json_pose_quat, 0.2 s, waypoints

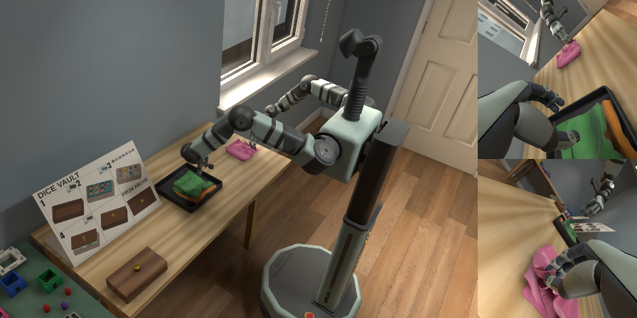R 519 -122 32, 8 35 -93, -5 94 35, 0, tips 14 35 103, 20 46 104, 4 45 104, -8 36 47. L 518 291 143, 3 -8 -100, -34 94 -9, 40, tips 13 -13 104, 20 -66 105, 5 -66 105, -9 -33 55. Base. Camera -263 1276 1194, 41 -67 -62, -82 -57 8
{"right": {"position": [0.519, -0.122, 0.032], "rotation": [0.042, -0.017, 0.983, 0.178], "gripper": 0.000, "thumb": [0.014, 0.035, 0.103], "index": [0.020, 0.046, 0.104], "middle": [0.004, 0.045, 0.104], "ring": [-0.008, 0.036, 0.047]}, "left": {"position": [0.518, 0.291, 0.143], "rotation": [0.009, -0.174, 0.984, -0.042], "gripper": 0.040, "thumb": [0.013, -0.013, 0.104], "index": [0.020, -0.066, 0.105], "middle": [0.005, -0.066, 0.105], "ring": [-0.009, -0.033, 0.055]}, "base": [0.000, 0.000, 0.000]}

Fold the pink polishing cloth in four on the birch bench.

{"right": {"position": [0.520, -0.126, 0.030], "rotation": [0.034, -0.007, 0.983, 0.181], "thumb": [0.015, 0.046, 0.098], "index": [0.019, 0.040, 0.102], "middle": [0.004, 0.041, 0.102], "ring": [-0.008, 0.036, 0.046]}, "left": {"middle": [0.005, -0.065, 0.105]}}
